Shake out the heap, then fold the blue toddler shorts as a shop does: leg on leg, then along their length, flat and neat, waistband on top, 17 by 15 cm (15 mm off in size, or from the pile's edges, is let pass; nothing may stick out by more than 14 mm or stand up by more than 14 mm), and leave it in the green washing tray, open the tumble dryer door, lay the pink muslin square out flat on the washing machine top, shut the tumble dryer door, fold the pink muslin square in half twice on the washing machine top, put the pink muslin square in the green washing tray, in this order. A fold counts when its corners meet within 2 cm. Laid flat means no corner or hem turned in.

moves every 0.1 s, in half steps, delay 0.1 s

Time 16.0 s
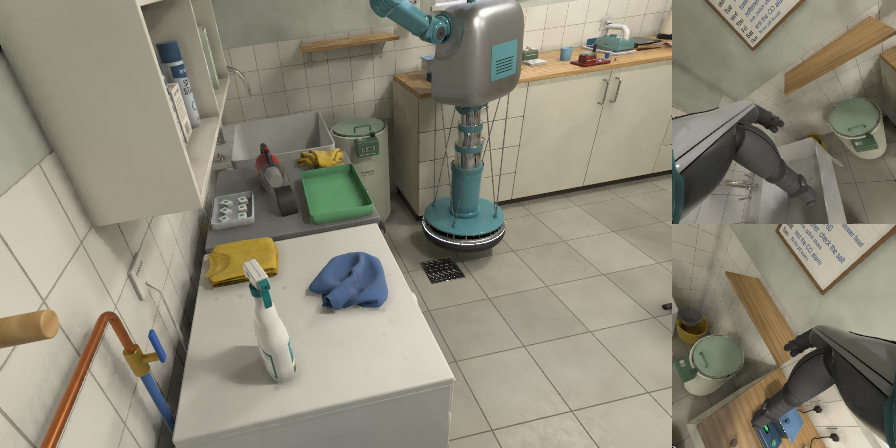C532 R591533845500600500443500582096t515488623i521606624m504606625e663520852 L514532769500600500557500418096t515512623i521394624m504394625e543535702

hold
B500502502
B499506509
B497512518
B495519527
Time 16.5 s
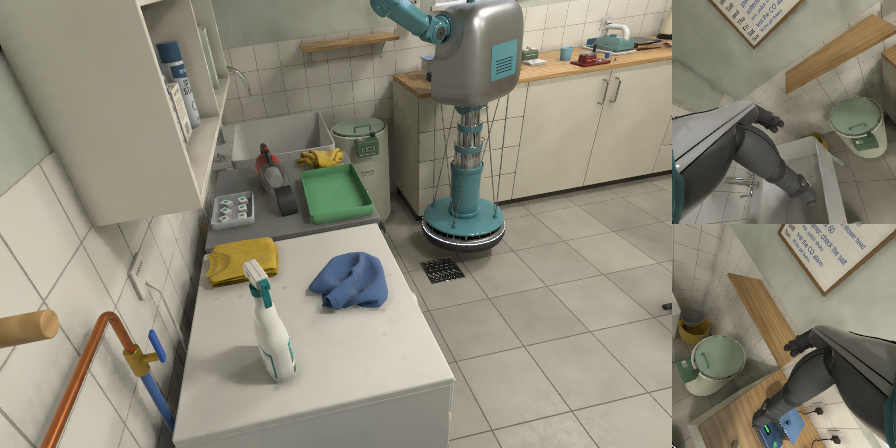C532 R588533842500600500441500581096t515488623i521606624m504606625e659520850 L512531764500600500559500419096t515512623i521394624m504394625e543535697

B493525535
B492530542
B491535550
B489539557
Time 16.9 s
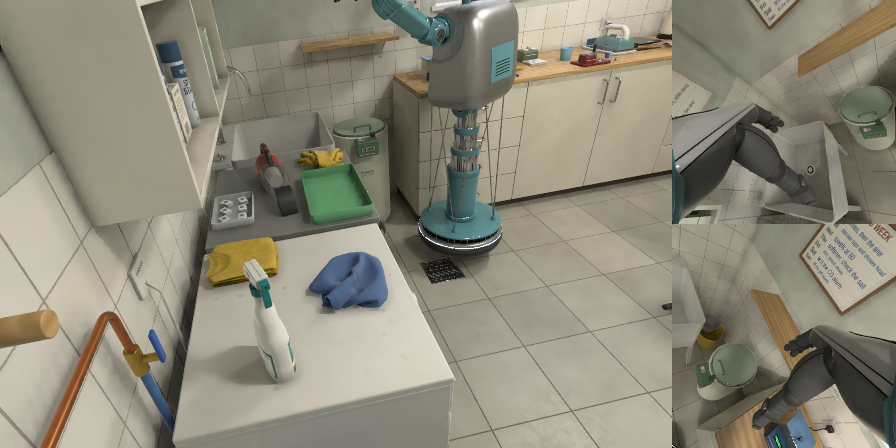C532 R570533822500600500431500573096t515488623i521606624m504606625e640520840 L505531736500600500569500427096t515512623i521394624m504394625e544535673

B488544563
B486547568
B485550573
B484553576
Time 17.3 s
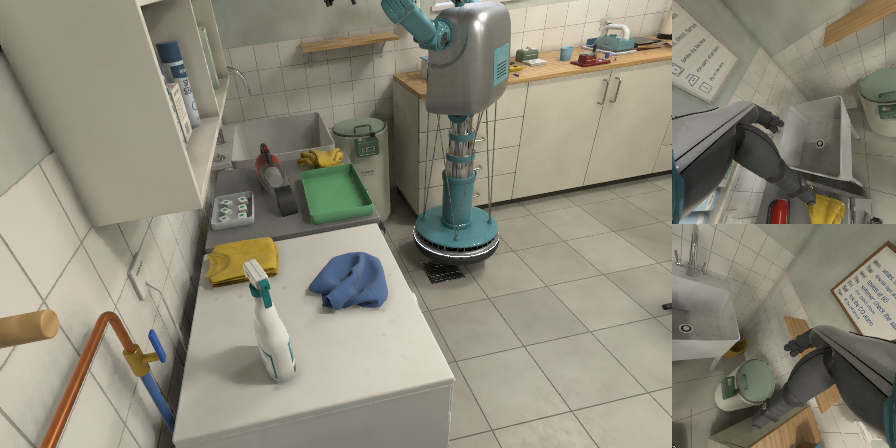C532 R547533787500600500418500557096t515488623i521606624m504606625e612520819 L501532689500600500582500443096t515512623i521394624m504394625e552535636

B484555579
B483556581
B483556582
B483556581
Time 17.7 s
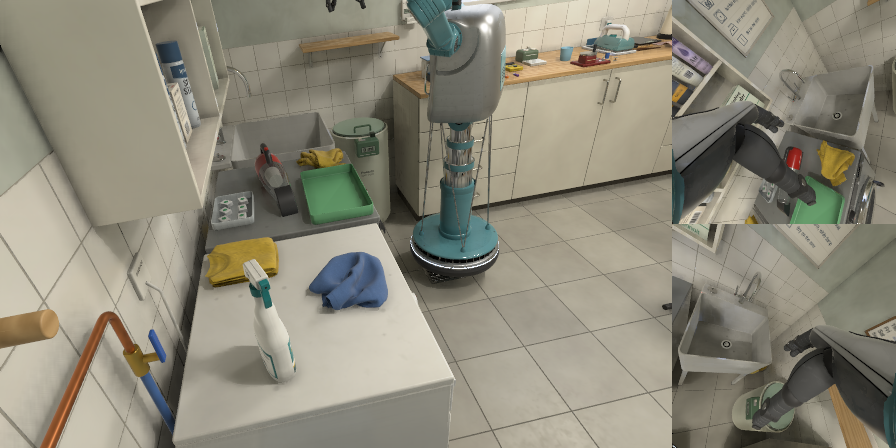C532 R529533739500600500407500536096t515488623i521606624m504606625e585520786 L508532633500600500593500464096t515512623i521394624m504394625e571535594

B483555580
B484553578
B485551575
B486549571
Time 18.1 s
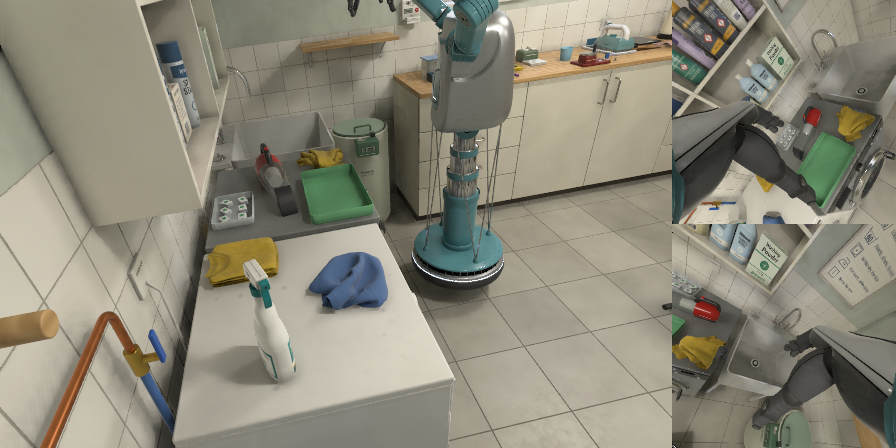C532 R524533691500600500401500512096t515488623i521606624m504606625e567520749 L529532583500600500599500488096t515512623i521394624m504394625e599535560

B487546566
B488542560
B489538554
B491533547
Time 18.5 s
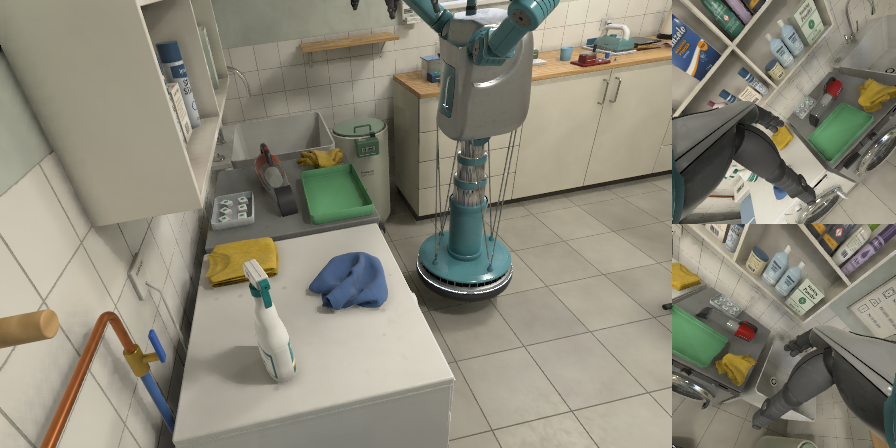C532 R528533652500600500400500494096t515488623i521606624m504606625e559520718 L553532547500600500600500506096t515512623i521394624m504394625e626535538

B493527540
B495521532
B496516523
B498510514
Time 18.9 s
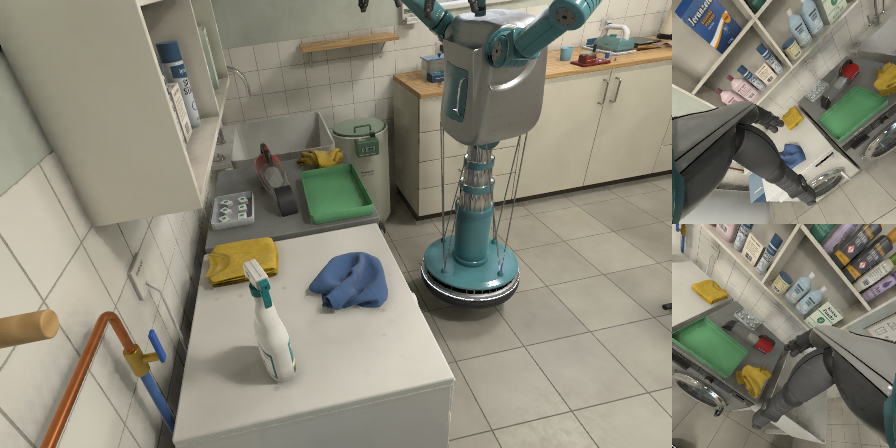C532 R534533633500600500401500484096t515488623i521606624m504606625e558520701 L569532530500600500599500516096t515512623i521394624m504394625e642535528

hold
hold
hold
hold
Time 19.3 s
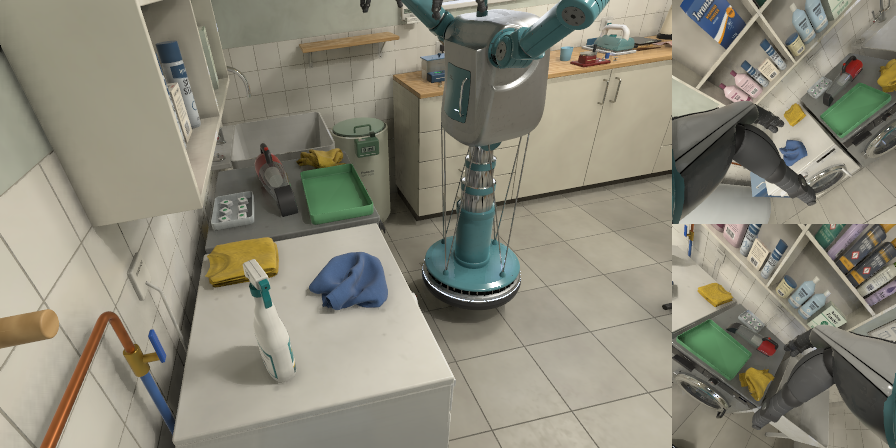C532 R534533632500600500401500483096t515488623i521606624m504606625e557520700 L570531530500600500599500517096t515512623i521394624m504394625e643535527

hold
hold
B501503500
B503508500
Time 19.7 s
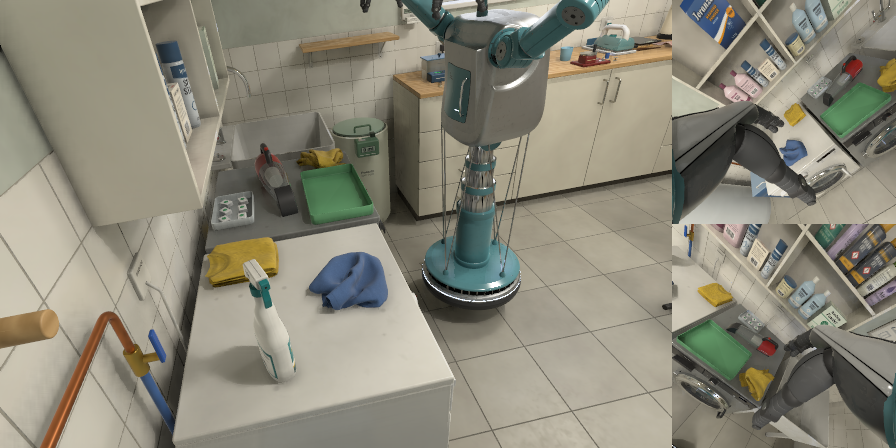C532 R534533631500600500401500483096t515488623i521606624m504606625e557520699 L570531529500600500599500517096t515512623i521394624m504394625e643535527

B505514500
B506521500
B508527499
B510532499
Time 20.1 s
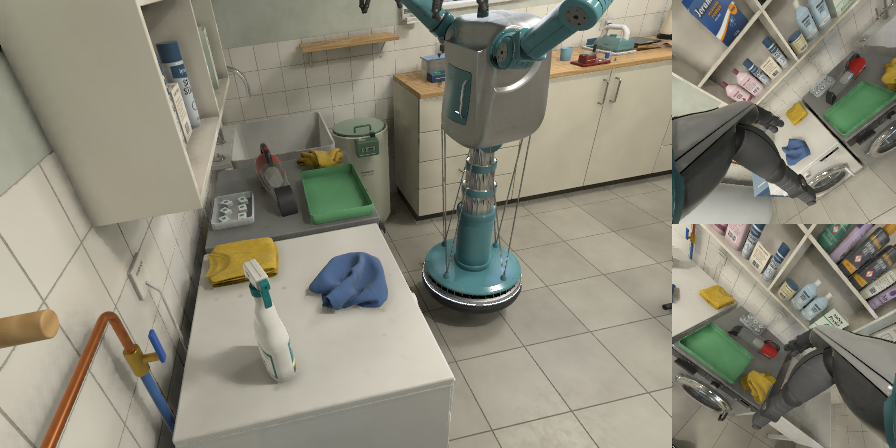C532 R533533622500600500401500483096t515488623i521606624m504606625e556520690 L569531520500600500599500517096t515512623i521394624m504394625e642535518

B512537500
B513542500
B514547500
B516551499
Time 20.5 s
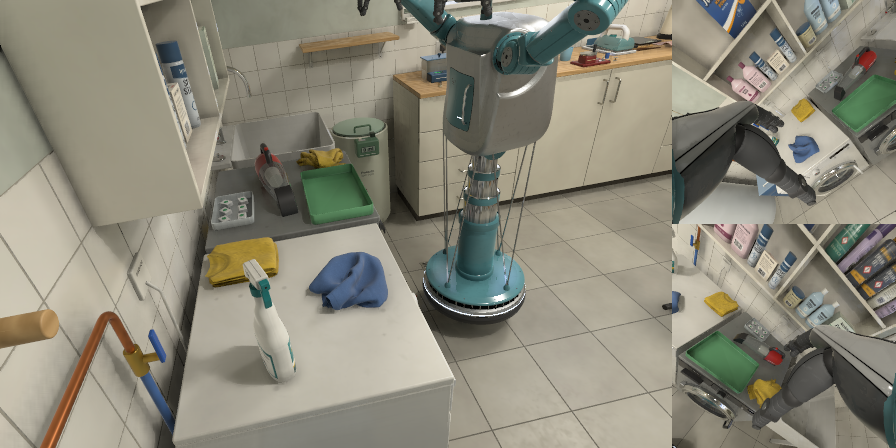C532 R530533604500600500401500483096t515488623i521606624m504606625e554520672 L566531502500600500599500517096t515512623i521394624m504394625e640535500

B517555499
B518558499
B519561500
B520564500
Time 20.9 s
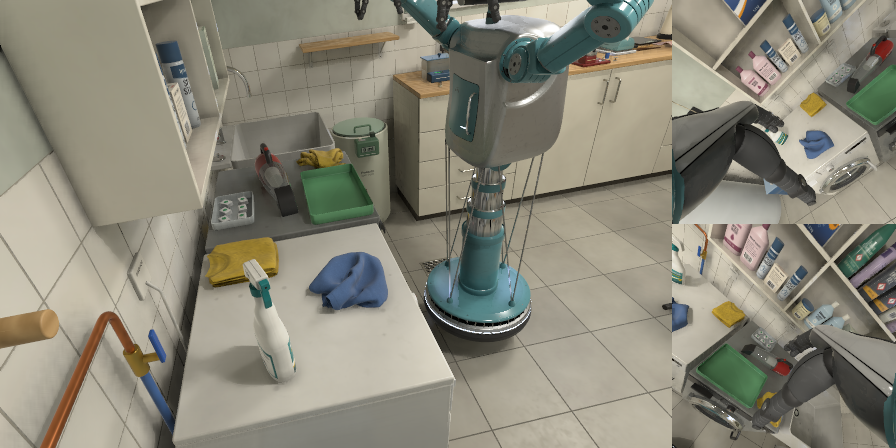C532 R527533578500600500401500483096t515488623i521606624m504606625e550520646 L563531476500600500599500517096t515512623i521394624m504394625e636535473

B521567499
B522568499
B522569499
B522569499
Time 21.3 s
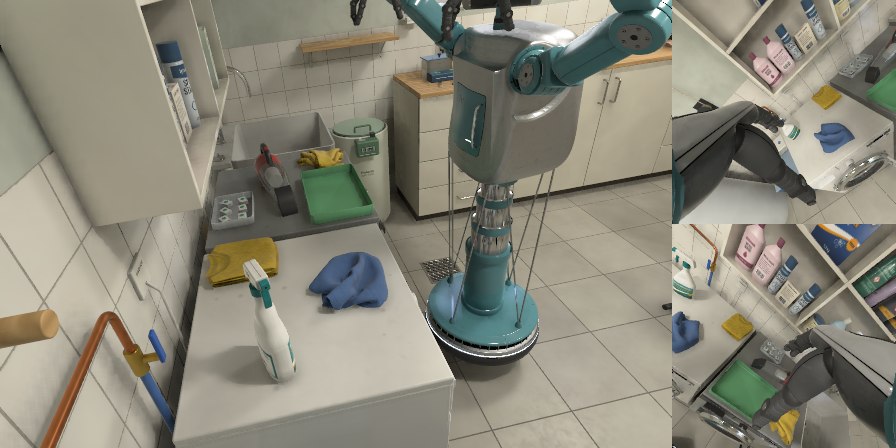C532 R522533547500600500401500483096t515488623i521606624m504606625e546520615 L558532445500600500599500517096t515512623i521394624m504394625e631535442

B522570499
B521569500
B521568500
B521567499
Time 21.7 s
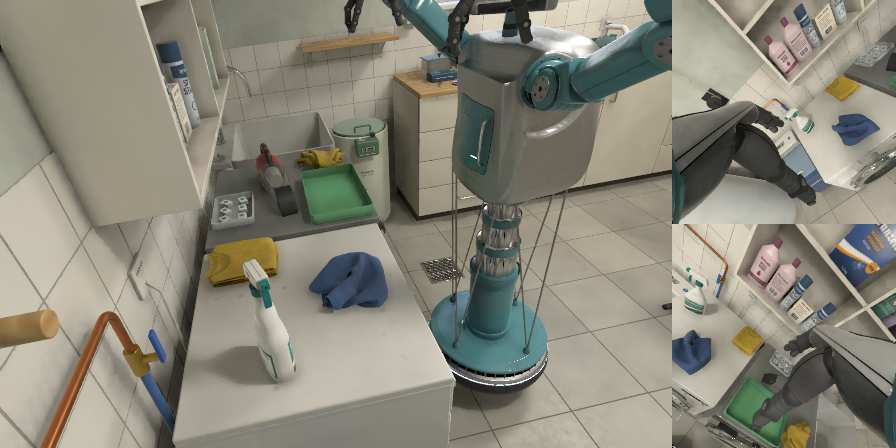C532 R518533515500600500401500484096t515488623i521606624m504606625e542520584 L554532413500600500599500516096t515512623i521394624m504394625e627535411

B520565499
B519562499
B519559499
B518555499
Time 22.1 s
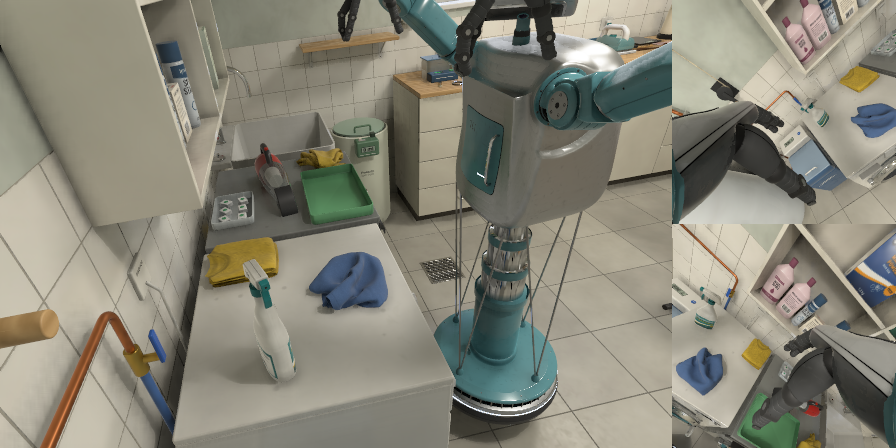C532 R514533487500600500401500484096t515488623i521606624m504606625e538520556 L549532385500600500599500516096t515512623i521394624m504394625e622535383

B516551500
B514547500
B513543500
B512538499
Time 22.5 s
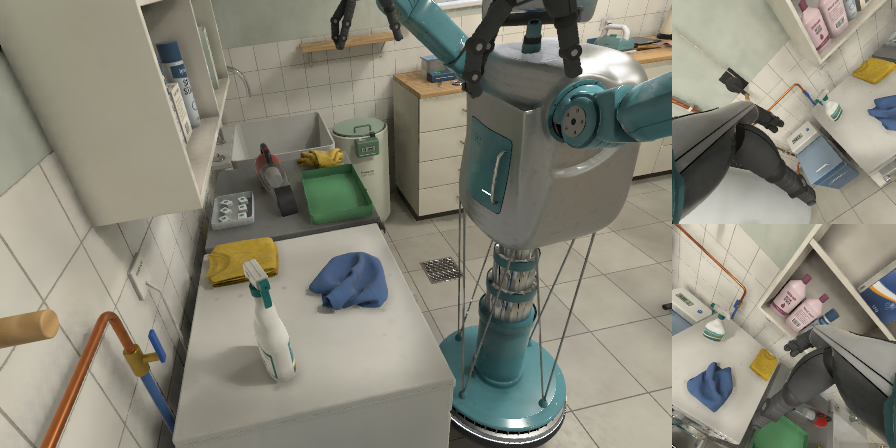C532 R511533465500600500401500484096t515488623i521606624m504606625e535520534 L546532363500600500599500516096t515512623i521394624m504394625e619535361

B510533499
B509527500
B507522500
B505516500
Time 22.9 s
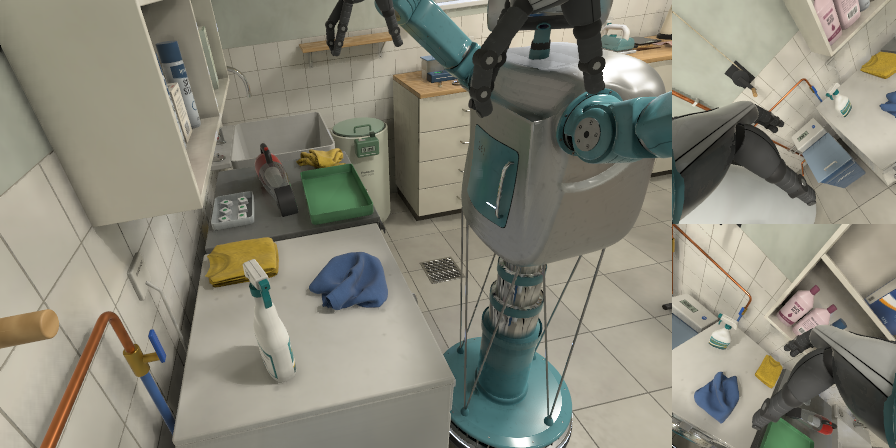C532 R509533453500600500401500484096t515488623i521606624m504606625e533520521 L544532350500600500599500516096t515512623i521394624m504394625e617535348

B503510500
hold
hold
hold
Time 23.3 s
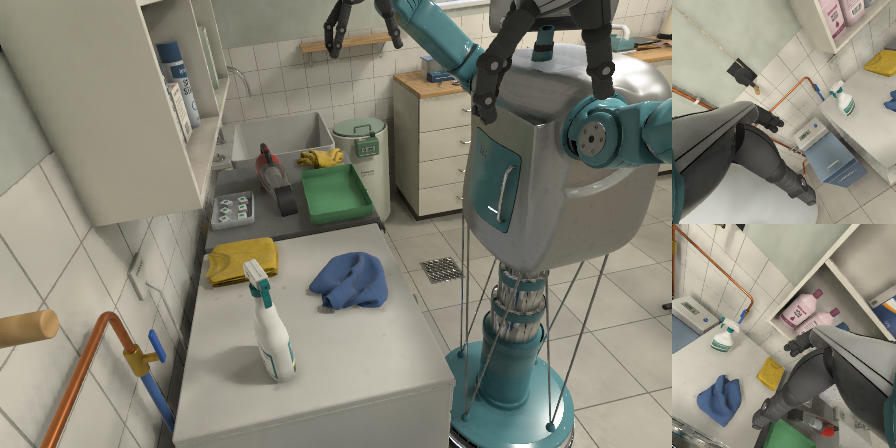C532 R509533450500600500401500484096t515488623i521606624m504606625e533520518 L544532348500600500599500516096t515512623i521394624m504394625e617535345

hold
hold
hold
R500502498498500498500
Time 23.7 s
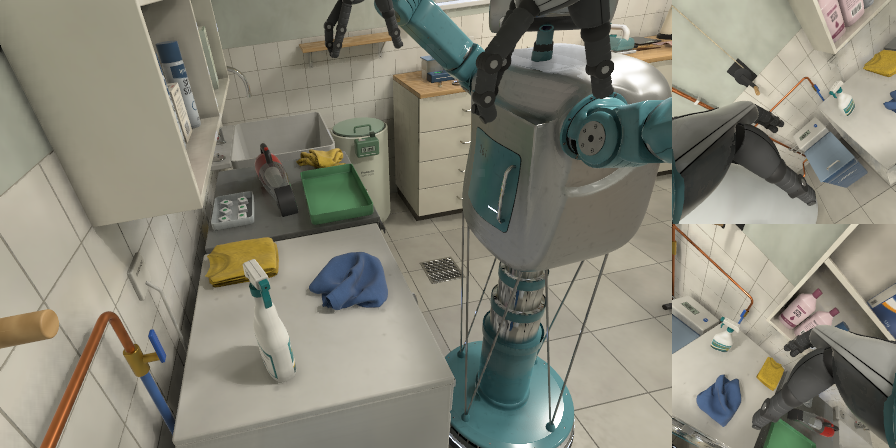C532 R509533450500600500401500484096t515488623i521606624m504606625e533520518 L544532348500600500599500516096t515512623i521394624m504394625e617535345

R501508492495498497500
R504514483491496491500
R508522473484494486500e487514506
R513528464477492481500e483518510
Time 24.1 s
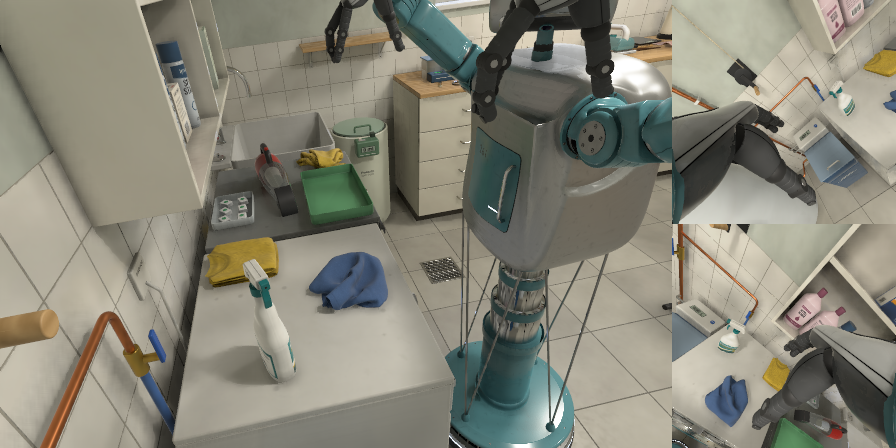C532 R510536447506600494402505481096t515488623i521606624m504606625e531522519 L544532348500600500599500516096t515512623i521394624m504394625e617535345

R518534457470490476500e477524511
R526536450465490466500e471532512
R535534445462492459500e469538512
R547530443457494451500e468544514
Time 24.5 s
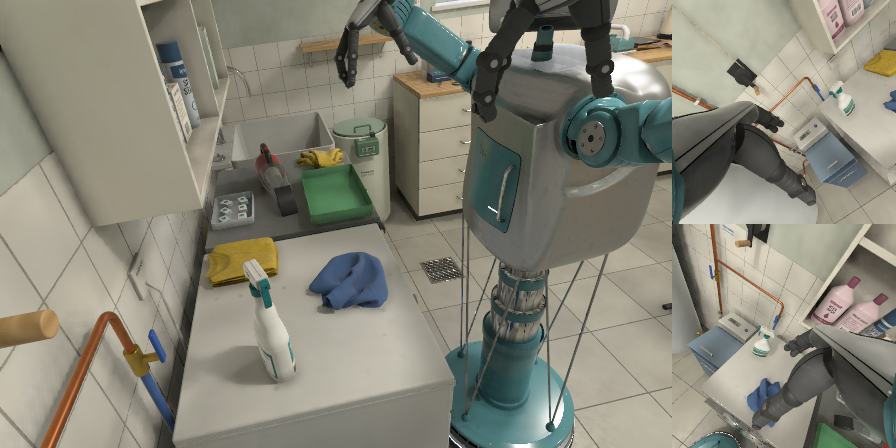C532 R516543436529592472406521472096t515488623i521606624m504606625e526528521 L544531348500600500599500516096t515512623i521394624m504394625e617535345

R555522444454496442500e466550519
R559510448450498432500e464558521
R560494453451502420500e465566523
R559480462451506410500e467570523
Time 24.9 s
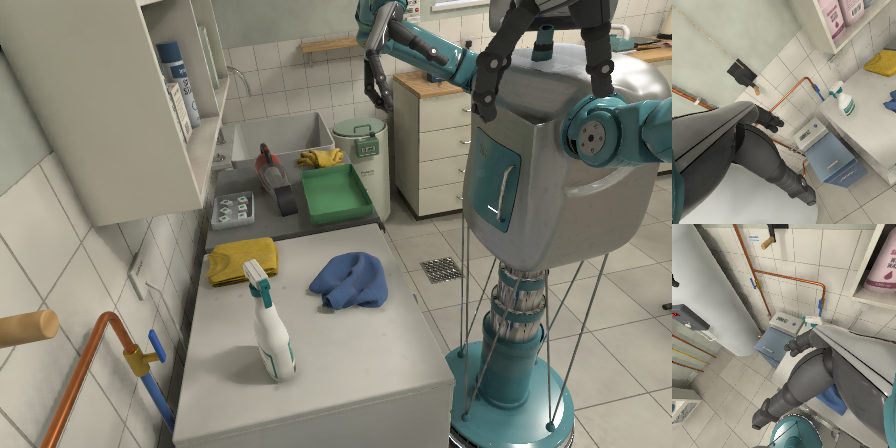C532 R530544423565554447424550459096t515488623i521606624m504606625e519540525 L544531348500600500599500516096t515512623i521394624m504394625e617535345

R549464473454508399500e470576528
R535450487457510391500e474578530
R510442499462514382500e478586529
R483440510467514373500e482592533
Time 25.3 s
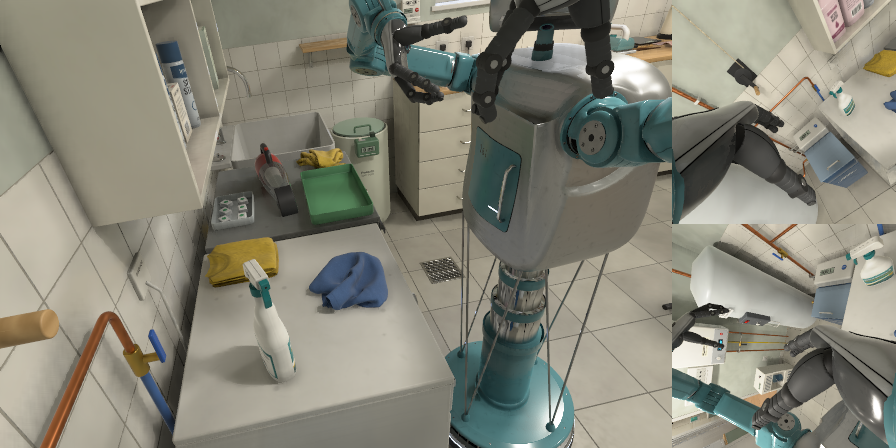C532 R538532419573479435471577443096t515488623i521606624m504606625e513556530 L544532348500600500599500516096t515512623i521394624m504394625e617535345

R454446520472514367500e488592532
R425464530477512362500e494592533
R402488537481512357500
R384518540482512355500
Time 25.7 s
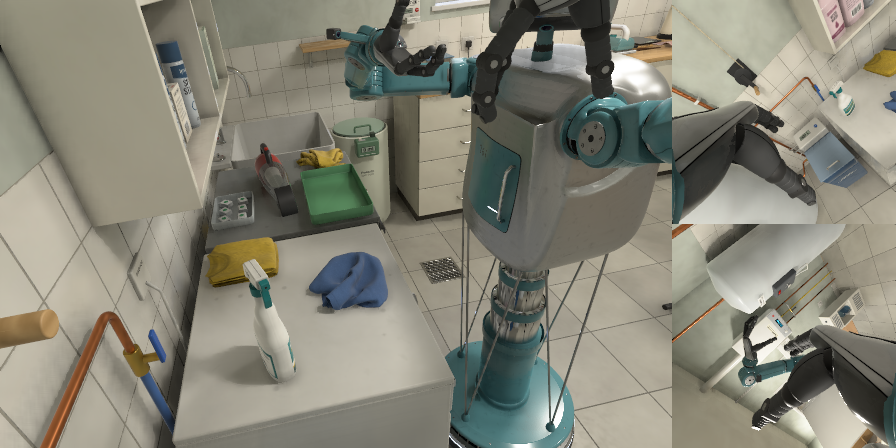C532 R521521425512421439538560430096t515488623i521606624m504606625e512574537 L544532348500600500599500516096t515512623i521394624m504394625e617535345

R379554543486512355500
R381590544489512356500
R391622545491512360500
R409648547494514364500
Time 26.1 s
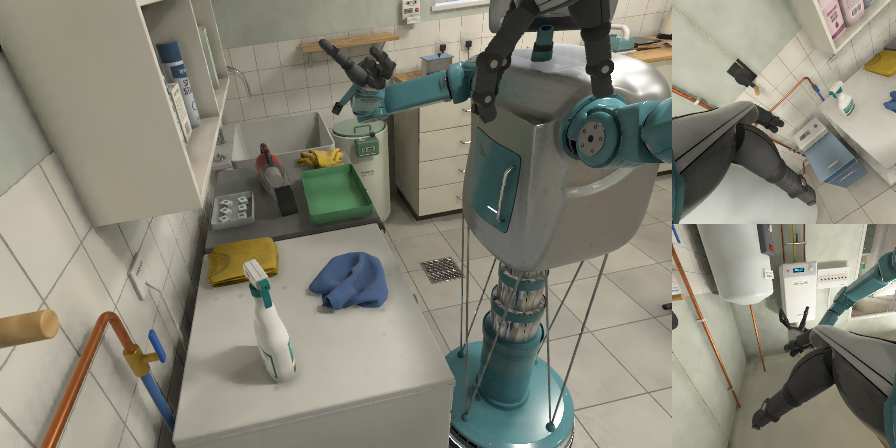C532 R494539434432449448563496422096t515488623i521606624m504606625e516592545 L544531348500600500599500516096t515512623i521394624m504394625e617535345

R434668549496516369500
R457680552499518375500
R472684558502524381500
R485682565505528388500
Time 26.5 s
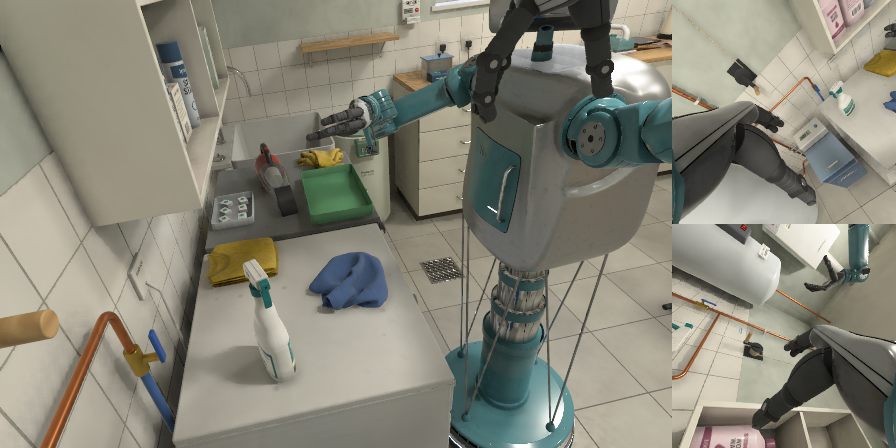C532 R482579446412525459524451416096t515488623i521606624m504606625e524606552 L544531348500600500599500516096t515512623i521394624m504394625e617535345

R501674570508530396500e542548527
R522662572511530404500e541546523
R540644569514528413500e539538521
R551626566516524423500e535530519
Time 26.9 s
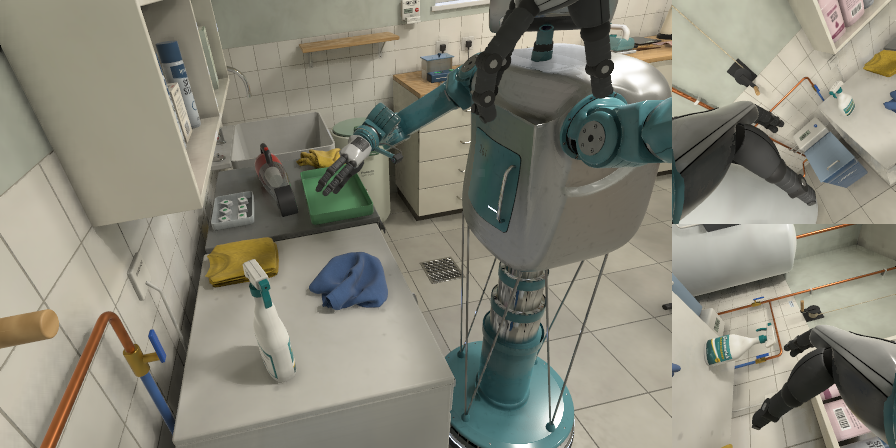C532 R487616461445581479472458414096t515488623i521606624m504606625e532616558 L544532348500600500599500516096t515512623i521394624m504394625e617535345

R557606561515522431500e533526518
R560588554514518442500e528522516
R557570547516514451500e524516513
R550554540513512460500e519512509
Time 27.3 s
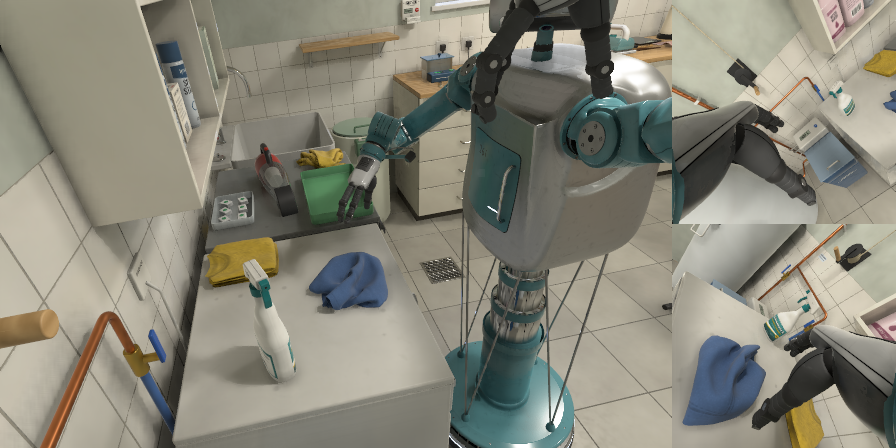C532 R501636474482598494448485416096t515488623i521606624m504606625e539621562 L544532348500600500599500516096t515512623i521394624m504394625e617535345

R541538531510510468500e515510506
R529526522507506479500e511506505
R518514512506502487500e504502501
hold
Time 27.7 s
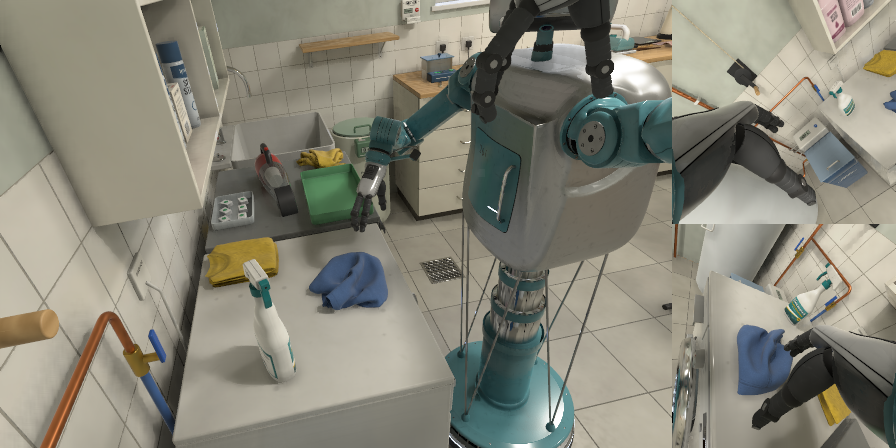C532 R508642479499600500442499418096t515488623i521606624m504606625e542622563 L544531348500600500599500516096t515512623i521394624m504394625e617535345

hold
R500500500
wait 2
L500502500
L501510494500500498500
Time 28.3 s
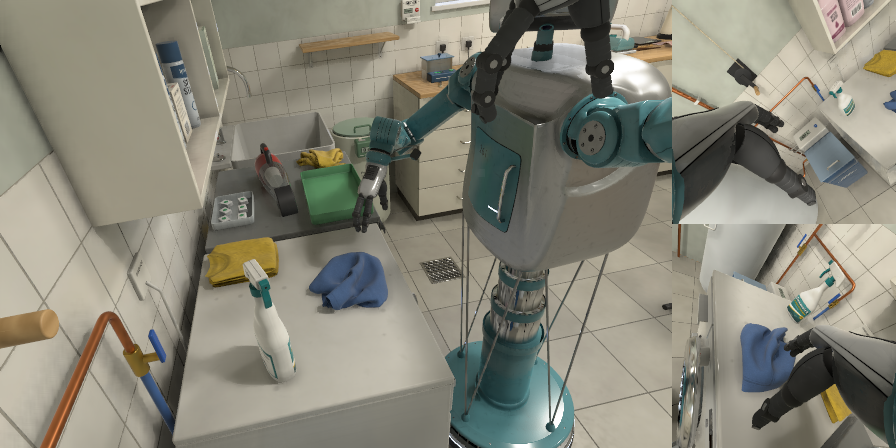C532 R509642479500600500442500418096t515488623i521606624m504606625e542622563 L544532348500600500599500516096t515512623i521394624m504394625e617535345

L504526481501500496500
L504548469501500492500
L505570461501500490500e505546479
L504592457502502486500e505556477
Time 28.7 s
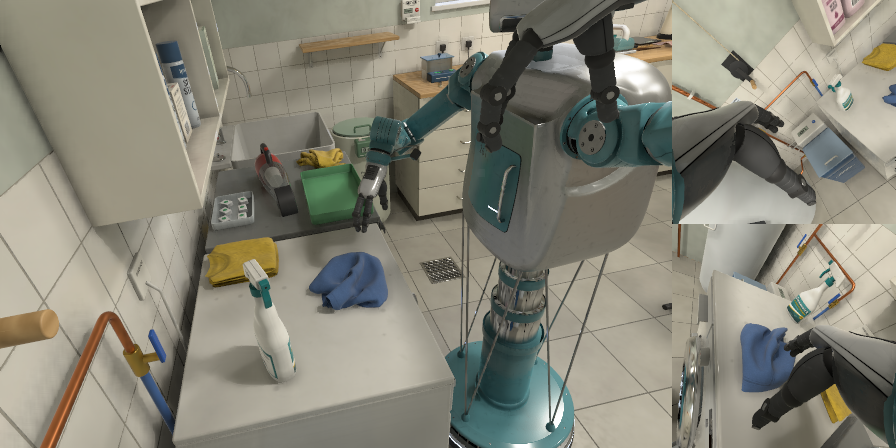C532 R509642479500600500442500418096t515488623i521606624m504606625e542622563 L545541342505600501599495516096t515512623i521394624m504394625e617541342

L501612460502506482500e500570474
L493632467503512479500e492582473
L483648478504516481500e482596474
L471662496504518481500e475602479
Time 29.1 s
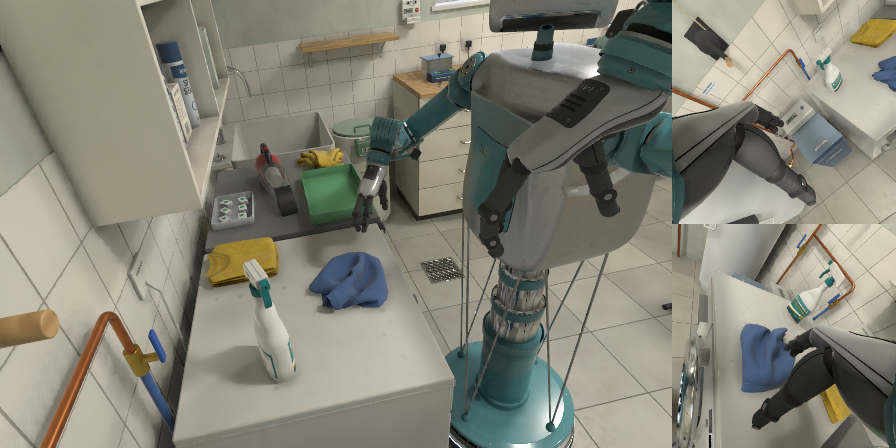C532 R509642479500600500442500418096t515488623i521606624m504606625e542622563 L544568335518598502598482508096t515512623i521394624m504394625e616558336

L456668520504522483500e464608487
L440672548504524487500e447610495
L427672574505526493500e440616506
L421662602506530499500
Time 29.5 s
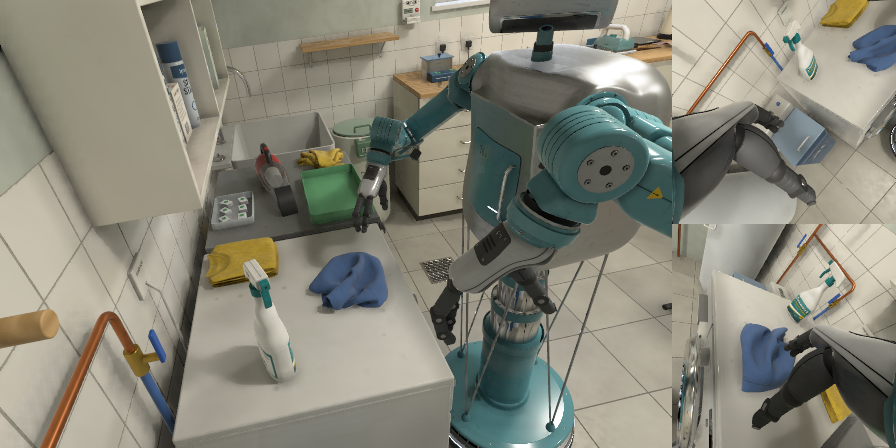C532 R509642479500600500442500418096t515488623i521606624m504606625e541622563 L533604344528596501596472491096t515512623i521394624m504394625e606582335

L420648628505532503500
L426630651505536507500
L434608670506538511500e428586546
L446584679506540517500e432572552
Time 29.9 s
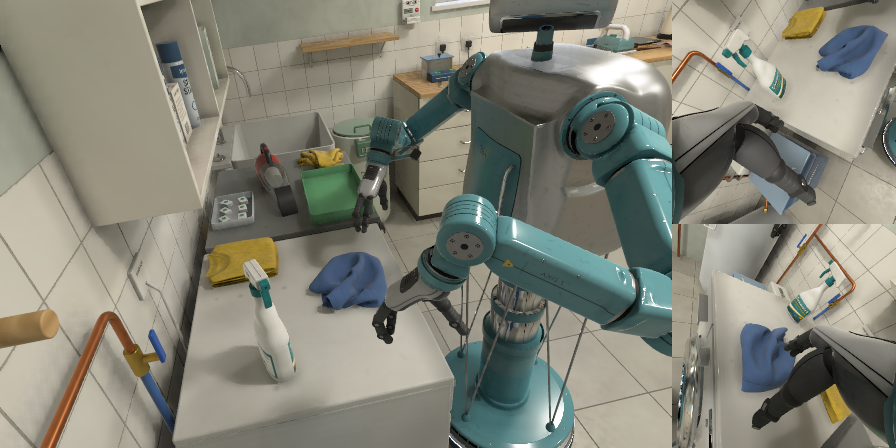C532 R509642479500600500442500418096t515488623i521606624m504606625e542622563 L517632374524597498591476466096t515512623i521394624m504394625e590603343

L460560679507540519500e437562555
L473542673507538519500e441554556
L486526661507534519500e449544553
L497514640507530519500e458534548
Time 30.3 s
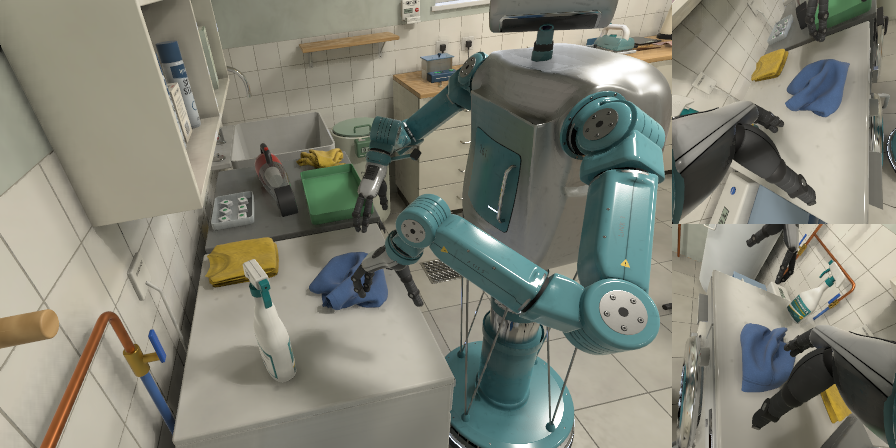C532 R509642479500600500442500418096t515488623i521606624m504606625e542622563 L510641411511599496580489441096t515512623i521394624m504394625e577614355

L503506615506524517500e469526541
L506502586508520513500e478518531
L504498556505514507500e485512520
L502498528503506504500e493506511
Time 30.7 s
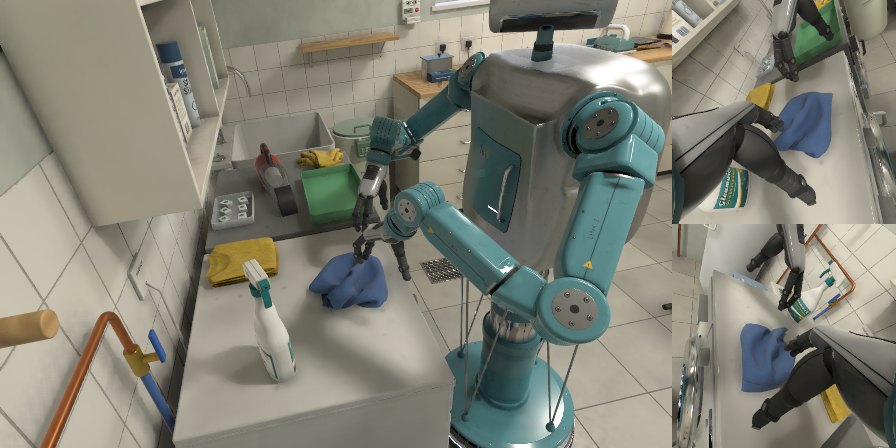C532 R509642479500600500442500418096t515488623i521606624m504606625e542622563 L510642430501600499571499429096t515512623i521394624m504394625e571618362

hold
hold
hold
hold
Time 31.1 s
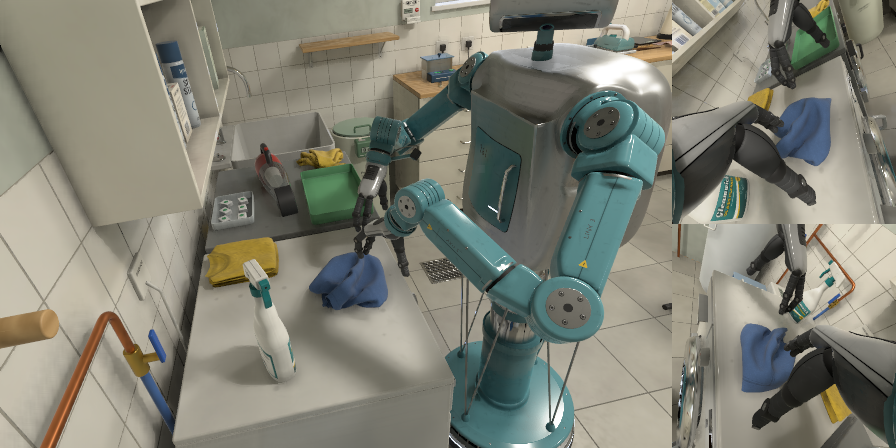C532 R509642479500600500442500418096t515488623i521606624m504606625e542622563 L510642431500600500570500429096t515512623i521394624m504394625e571619363

R498508498t500502501i500498501m500498500 L498510500t500498501i500502501m500502500
R499518496t500507501i500493501m500492500 L499520504t500493501i500507501m500508500
R499532494t500511501i500489501m500488500 L497532506t500489501i500511501m500512500
R499542494t500512501i500487500m500488500 L495540509t500488500i500513500m500512500
R497550492t500512500i500489500m500488500 L493550511t500488500i500511500m500512500
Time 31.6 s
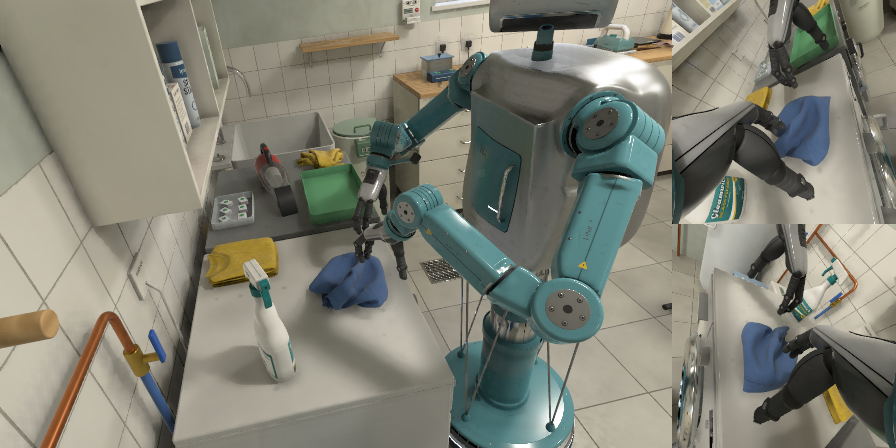C532 R508647478500600500442500418085t515496624i521596626m504597625e544624563 L510647432500600500570500429085t515503624i521404626m504403625e572621364

R499556490i500494500m500493500 L494558513t500495500i500502500m500502500
R498560488t500509500i500495500m500497500 L494560513t500490501i500506501m500504500
R496560488498502500500t500502500i500498500m500498500 L493558511t500497500i500502500
R497554490t500504500i500498500 L493554511t500496500i500504500m500505500
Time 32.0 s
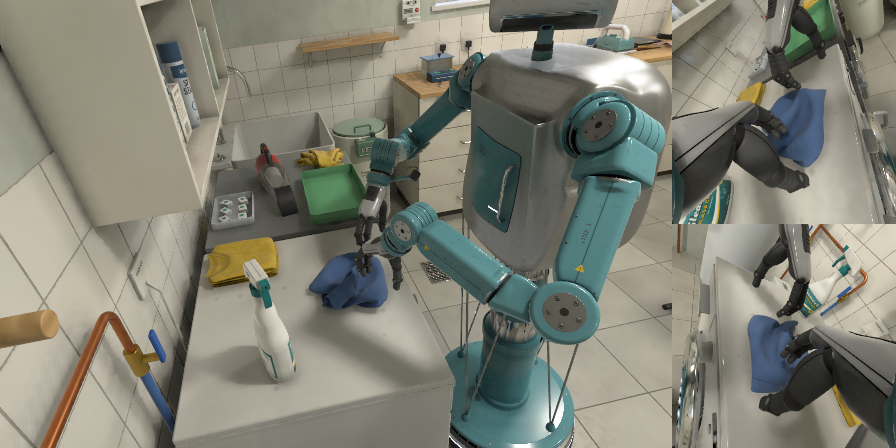C532 R508659476500600500442500418065t515508624i521587625m504589625e548628561 L508659435500600500570500429067t515493625i521412626m504410625e574625367

R499546492t500514499i500491500m500494499 L495548509i500502500m500505500
R499536494t500501500i500498500m500498500 L497536508t500493500i500504500m500503500
R499524496t500504500i500496500m500497500 L497524506t501481498i500511499m500506499
R500512498t500494500i500503500m500500501 L498512502t500499500i500499500m500501500
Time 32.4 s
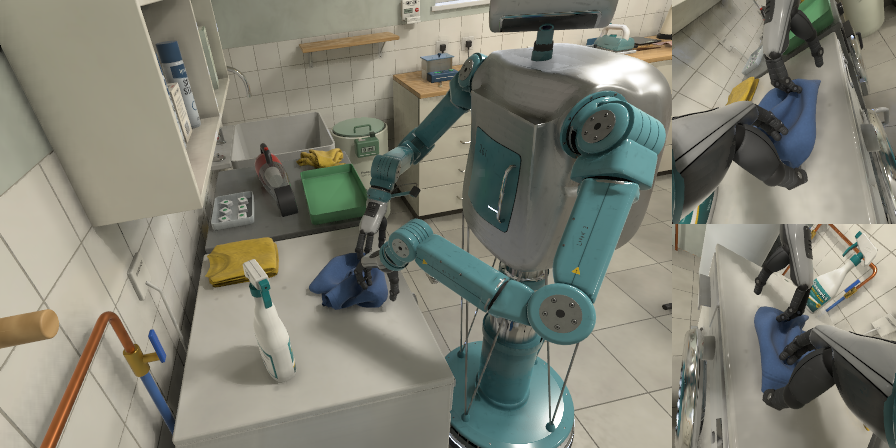C532 R508668475500600500442500419054t515514624i521582625m504585625e550630560 L507668437500600500570500429058t515488625i521416626m504415625e575628370

Rt500496500 L500504500t499506500i500498500
hold
hold
Lt500502500
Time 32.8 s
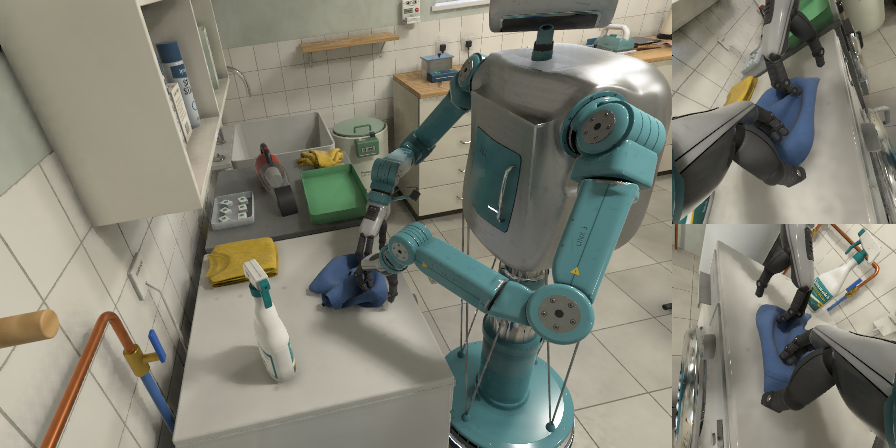C532 R508668474500600499442500419059t515510624i521584625m504585626e550630560 L507669437500600500570500429059t515490624i521416626m504416625e575628370

R500502500 L500502500
R500504500 L500504500
R500506500 L500506500
R500506500 L500506500
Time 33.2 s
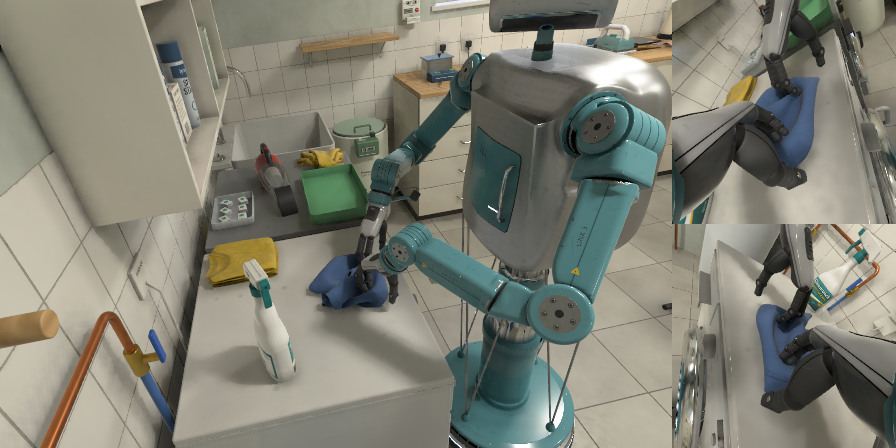C532 R508669474500600499442500419060t515510624i521584625m504585626e551630560 L507669437500600500570500429060t515491624i521416626m504416625e576628370

R500506500 L500506500
R500504500 L500506500
R500504500 L500508500
R500504500 L500508500
